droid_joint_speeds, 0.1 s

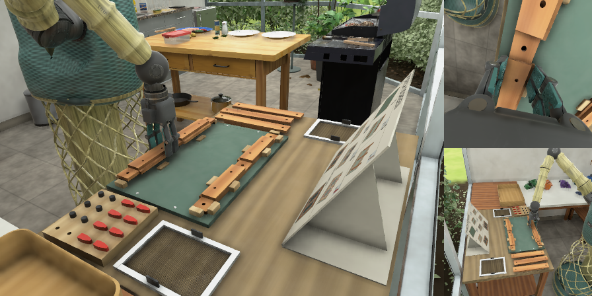R joints 138 35 12 126 -74 -36 -33, 573 -297 48, -1 0 -100, 100 -3 -1, 47. Torso joints 681. Base. Camera 1162 -937 493, -46 75 -48, 87 49 -5

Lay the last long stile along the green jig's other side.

[-0.03, -0.01, -0.02, -0.01, -0.03, 0.03, 0.01, 0.74, 0.000, 0.000, 0.000, 0.00]
